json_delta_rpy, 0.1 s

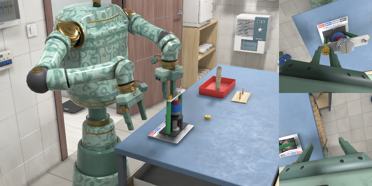R 454 -334 183, 30 1 -96, 0 -100 -1, 85. L 470 -103 213, 0 0 -100, 47 88 0, 27. Base. Camera 1056 -1315 753, -48 80 -37, 86 51 -2

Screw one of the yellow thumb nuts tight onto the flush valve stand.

{"left": {"rotation": {"roll": 0.0, "pitch": 0.0, "yaw": -12.7}, "grip": 0.00}}
